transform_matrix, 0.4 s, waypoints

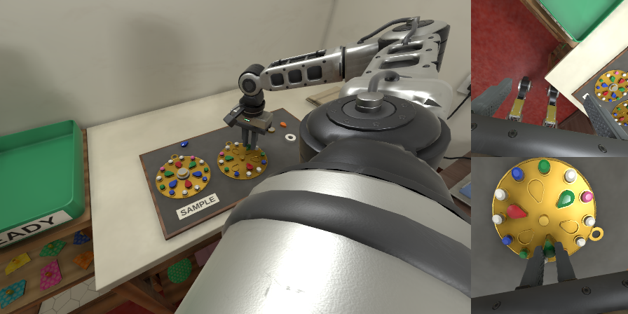R 282 -507 828, 0 0 -100, 100 -1 0, 17. L 463 -13 1089, 0 0 -100, 0 -100 0, 110. Base. Head -60 45. Camera 81 -70 1250, 35 -61 -71, -87 -50 0
right matrix: 0.013 1.000 0.001 0.282 1.000 -0.013 0.001 -0.507 0.001 0.000 -1.000 0.828; gripper: 0.017
left matrix: 1.000 0.000 0.000 0.463 0.000 -1.000 0.000 -0.013 0.000 0.000 -1.000 1.089; gripper: 0.110
base: 0.000 0.000 0.000
head: -1.047 0.787

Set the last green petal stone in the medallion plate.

right matrix: 0.012 1.000 0.001 0.284 1.000 -0.012 0.000 -0.508 0.000 0.001 -1.000 0.825; gripper: 0.000
left matrix: 1.000 0.000 0.000 0.462 0.000 -1.000 0.000 -0.013 0.000 0.000 -1.000 1.089
head: -1.045 0.787
